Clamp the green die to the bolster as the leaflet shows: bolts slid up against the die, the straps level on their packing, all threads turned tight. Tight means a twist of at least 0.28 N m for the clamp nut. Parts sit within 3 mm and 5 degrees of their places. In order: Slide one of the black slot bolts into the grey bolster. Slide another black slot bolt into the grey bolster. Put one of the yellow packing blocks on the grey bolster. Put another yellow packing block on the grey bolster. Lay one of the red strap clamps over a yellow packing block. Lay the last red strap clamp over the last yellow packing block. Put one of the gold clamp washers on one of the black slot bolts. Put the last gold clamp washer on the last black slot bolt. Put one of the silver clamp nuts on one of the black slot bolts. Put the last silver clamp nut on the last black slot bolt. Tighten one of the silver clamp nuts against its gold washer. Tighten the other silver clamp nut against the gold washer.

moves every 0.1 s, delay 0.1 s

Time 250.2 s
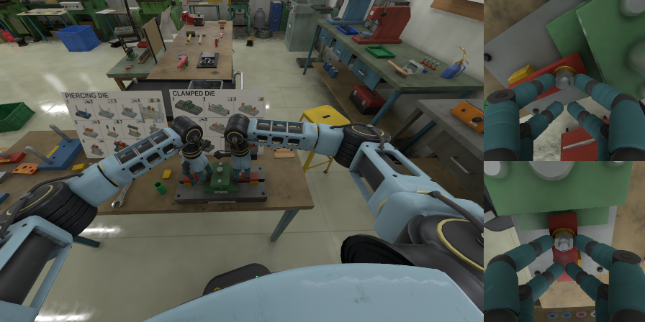C552 R503630335509600500506500600020t519481631i519518631m481508631r481492631e572571314 L461630331496600492589500454019t519517631i519482631m481492631r481511631e414574276

Rt500517494i500474488m500477486r500523486 Lr500496500
Rt500518493i500473487m500475484r500525484 Lr500496500
Rt500516493i500474486m500475484r500525484 Lr500497500
Rt500517493i500473486m500475484r500525484 Lt500495498i500508497m500509495r500492496
Ri500472485m500474483r500526483
Rt500518492i500471484m500473482r500527482 Lt500495499i500508498m500510496r500492496
Ri500470483m500472481r500528481 Lt500495499i500509498m500510496r500491496
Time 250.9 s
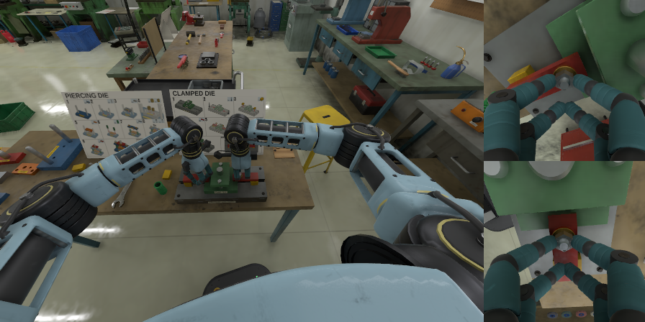C552 R503630335509600500506500600013t519485630i519514630m481505630r481495630e572571314 L461630331496600492589500454016t519516630i519484630m481495631r481507631e414574276

R500499498500501500500t500519491i500469482m500471480r500529480 Lt500494498i500510497m500512495r500490495
R500499497500510500500t500520491i500468481m500470479r500530479 L500500499501499500500t500493498i500511496m500513494r500488495
R500499495500521500500t500521490i500467480m500469478r500531478 Lt500492497i500513495m500514493r500487494
R499499494500529500500t500521489i500466479m500468476r500532476 Lt500491497i500514494m500515492r500486493
R499499494500532500500t500522489i500465478m500467475r500533475 L500500499500500500500i500515494m500516491r500484492
R498499494500533500500t501522488i500464476m500467474r500533474 Lt500490496i500516493m500517490r500483491
